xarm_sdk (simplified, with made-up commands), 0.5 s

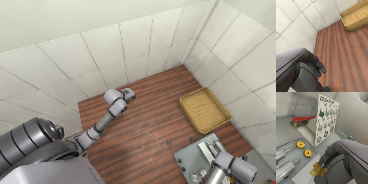R 455 -457 174, 0 0 -100, -13 -99 0, 18, tips 15 31 124, 22 63 125, 5 64 125, -12 58 121, -31 59 110. L 390 291 217, 0 0 -100, -100 0 0, 31, tips 15 -24 125, 23 -70 126, 5 -70 125, -13 -70 121, -33 -71 109. Base. Head 43 63. Camera 206 44 939, 33 31 -89, 68 -73 0
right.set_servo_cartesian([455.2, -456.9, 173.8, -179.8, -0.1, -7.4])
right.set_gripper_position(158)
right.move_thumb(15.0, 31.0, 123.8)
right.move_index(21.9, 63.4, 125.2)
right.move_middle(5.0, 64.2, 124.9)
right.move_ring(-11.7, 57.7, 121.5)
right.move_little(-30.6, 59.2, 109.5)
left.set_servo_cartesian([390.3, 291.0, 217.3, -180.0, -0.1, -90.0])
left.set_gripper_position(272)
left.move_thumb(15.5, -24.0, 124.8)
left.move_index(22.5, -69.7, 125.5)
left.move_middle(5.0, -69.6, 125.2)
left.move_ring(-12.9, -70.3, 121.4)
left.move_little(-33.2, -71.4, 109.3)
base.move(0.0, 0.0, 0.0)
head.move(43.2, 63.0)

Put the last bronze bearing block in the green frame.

right.set_servo_cartesian([455.0, -458.5, 175.1, -179.9, -0.1, -7.4])
right.set_gripper_position(29)
right.move_thumb(18.7, 56.8, 113.7)
right.move_index(20.9, 47.6, 119.3)
right.move_middle(5.0, 56.5, 121.9)
right.move_ring(-11.8, 55.5, 120.7)
right.move_little(-30.8, 59.1, 109.5)
left.set_servo_cartesian([389.8, 289.4, 216.7, -179.9, -0.2, -90.0])
left.move_thumb(15.6, -24.0, 124.8)
left.move_index(22.1, -69.8, 125.5)
left.move_middle(5.0, -69.7, 125.2)
left.move_ring(-12.9, -70.2, 121.4)
left.move_little(-32.8, -71.3, 109.3)
base.move(-12.7, -143.6, -10.8)
